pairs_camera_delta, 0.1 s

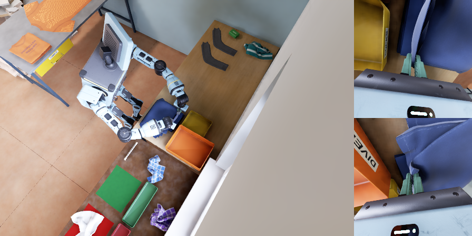R -57 51 1776, 8 10 99, -87 -48 11, 6. L 20 -59 1821, -11 40 91, -85 -51 12, 10. Base. Camera 1725, -3 -39 -92

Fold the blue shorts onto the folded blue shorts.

R: position x=+2 y=+5 z=+3 rotation rx=-1.3 ry=+1.9 rz=+0.1 grip=+15 | L: position x=+3 y=+2 z=+3 rotation rx=-1.0 ry=+2.0 rz=-1.1 grip=+11 | base forward=+0 left=+0 turn_left=+0.0
